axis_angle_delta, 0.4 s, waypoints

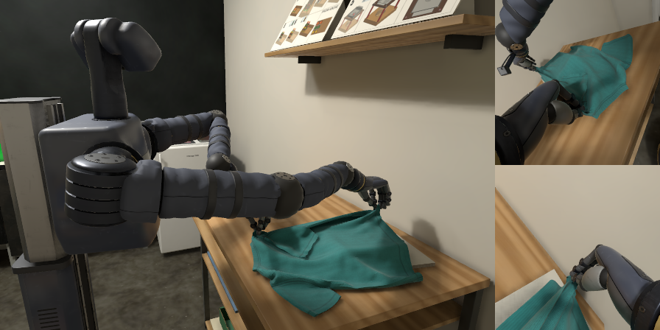R 795 88 911, 46 1 -89, 79 45 41, 0, tips 15 44 124, 22 50 125, 5 51 126, -13 47 121, -28 49 109. L 404 78 872, 8 0 -100, -90 43 -8, 0, tips 12 -44 124, 21 -51 126, 4 -48 124, -12 -47 122, -28 -49 109. Base. Camera 204 -758 1300, 19 95 -26, 98 -20 -1

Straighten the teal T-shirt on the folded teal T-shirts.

right position: 0.0 1.2 -0.7; rotation: -0.02 0.02 -1.00 0.5; thumb: 0.6 3.7 -2.2; index: -0.4 -2.3 -1.2; middle: 0.0 -1.4 -0.8; ring: 0.0 0.0 0.0; little: 0.0 0.1 0.0
left position: 0.0 1.5 -1.3; rotation: 0.33 0.79 0.52 1.0; thumb: 0.8 -4.0 -2.4; index: -0.3 2.5 -1.2; middle: 0.1 0.7 -0.4; ring: 0.0 0.0 0.0; little: 0.0 -0.1 0.0
base: 0.0 0.0 0.0
